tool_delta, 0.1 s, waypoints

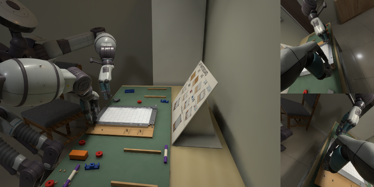R -243 409 807, 4 100 1, 14 -1 99, 19, tips 22 31 153, 23 86 154, 9 55 79. L -208 370 1007, 1 100 1, -10 -1 100, 20, tips 22 -30 153, 22 -85 155, 9 -55 79. Base. Camera 1242, -1 34 94, 100 4 0

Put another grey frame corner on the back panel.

R500500502501500500485t501510498i502491498m500500500 L507481511501501526485t501490498i501511498m500501501 B500500500
